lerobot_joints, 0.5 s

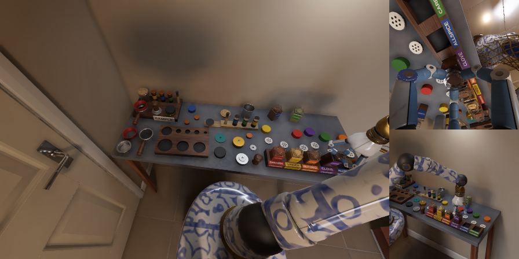R joints 69 37 22 87 -12 61 -167, 365 -402 926, 0 6 -100, -54 84 5, 32, tips 0 -24 132, 20 10 132, -22 12 132. Torso joints 504. Base. Camera 12 159 1519, 58 7 -81, 11 -99 0
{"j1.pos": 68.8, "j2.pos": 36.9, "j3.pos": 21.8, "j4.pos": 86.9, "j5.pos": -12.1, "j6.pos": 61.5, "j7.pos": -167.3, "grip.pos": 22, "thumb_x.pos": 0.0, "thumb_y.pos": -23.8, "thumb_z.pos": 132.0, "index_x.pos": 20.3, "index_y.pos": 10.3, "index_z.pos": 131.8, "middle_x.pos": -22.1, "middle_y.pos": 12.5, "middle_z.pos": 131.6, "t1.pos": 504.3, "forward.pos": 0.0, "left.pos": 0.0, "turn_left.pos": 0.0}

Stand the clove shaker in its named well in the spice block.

{"j1.pos": 63.8, "j2.pos": 37.3, "j3.pos": 19.2, "j4.pos": 88.9, "j5.pos": -16.7, "j6.pos": 58.9, "j7.pos": -161.7, "grip.pos": 12, "thumb_x.pos": 0.0, "thumb_y.pos": -10.8, "thumb_z.pos": 124.0, "index_x.pos": 4.1, "index_y.pos": -0.4, "index_z.pos": 120.6, "middle_x.pos": -3.3, "middle_y.pos": 2.4, "middle_z.pos": 119.6, "t1.pos": 504.3, "forward.pos": 0.2, "left.pos": 0.0, "turn_left.pos": 0.0}
